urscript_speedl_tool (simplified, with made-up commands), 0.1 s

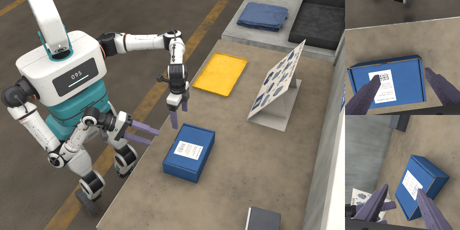R -153 965 781, 85 53 -2, -53 85 1, 65. L -36 996 915, 0 100 -1, 40 0 92, 100. Base. Camera 1187, -5 73 68, 100 7 0

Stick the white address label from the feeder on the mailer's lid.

right: speedl(in_tool([0.000, 0.000, 0.000, 0.00, 0.00, 0.00]), a=5)
right: rq_move(69)
left: speedl(in_tool([0.005, 0.015, -0.004, 0.00, 0.00, 0.00]), a=5)
left: rq_move(51)
set_base([0.000, 0.000, 0.00])
